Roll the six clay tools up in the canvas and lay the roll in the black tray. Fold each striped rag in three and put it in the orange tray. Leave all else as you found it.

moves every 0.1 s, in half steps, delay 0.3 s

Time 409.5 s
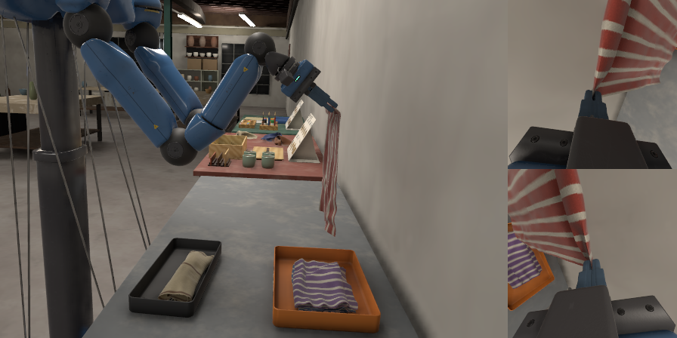C513 R552523516581559495559419497003e455551525 L556522570581559495442581504003e459545605

B509456500
B507462499
B506467499
B506473500
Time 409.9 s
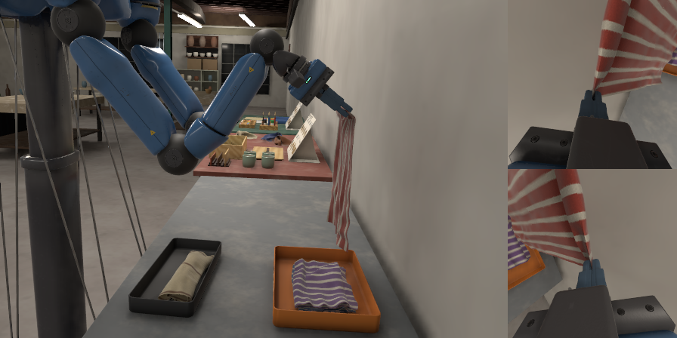C513 R556523492581559495559419497003e458551501 L559522546581559495442581504003e463545580

B505479500
B503486500
B501492500
hold
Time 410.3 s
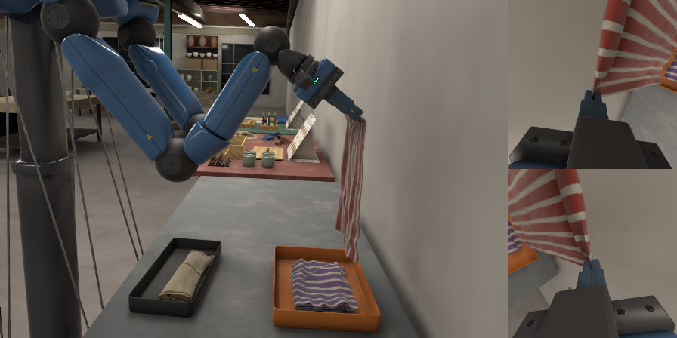C513 R557523478581559495559419496003e460551486 L561522531581559495442581504003e465545565

hold
hold
hold
R501500497
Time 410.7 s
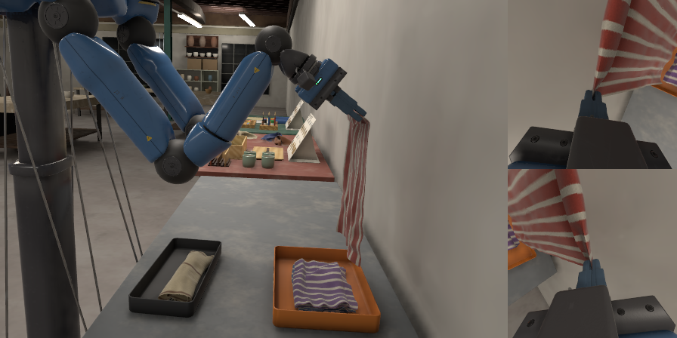C513 R558523475581559495559419497003e461551481 L561523529581559495442581504003e466545560

hold
hold
hold
hold
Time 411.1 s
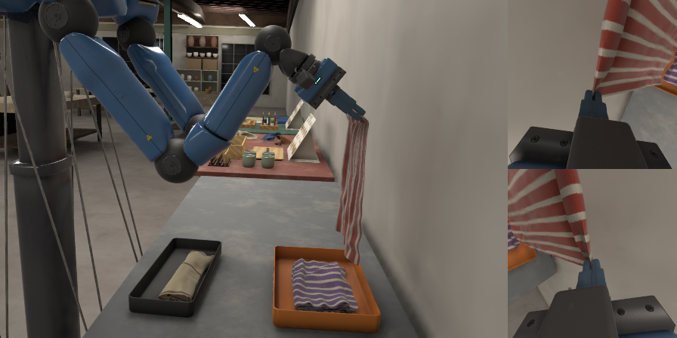C513 R558522476581559495559419497003e461551482 L561522529581559495442581504003e465545561

hold
hold
hold
hold
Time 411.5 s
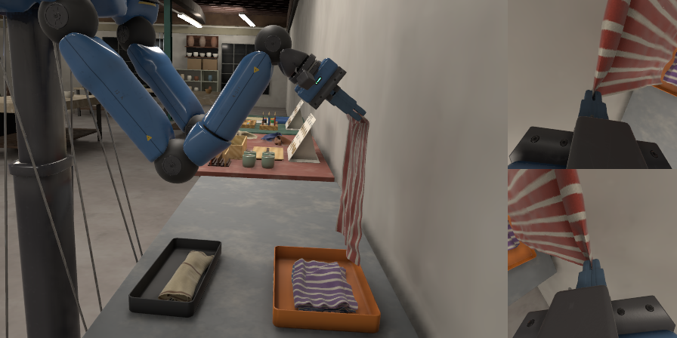C513 R558522476581559495559419497003e461551481 L561522529581559495442581504003e466545561

hold
hold
hold
hold
